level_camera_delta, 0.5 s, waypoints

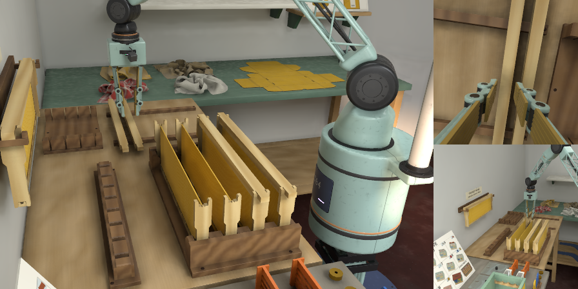R -288 546 1439, 0 100 0, -95 0 -31, 35. Base. Camera 621, 2 42 91, 100 -4 0

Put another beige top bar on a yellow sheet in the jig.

R500529500500500500500 B500500500
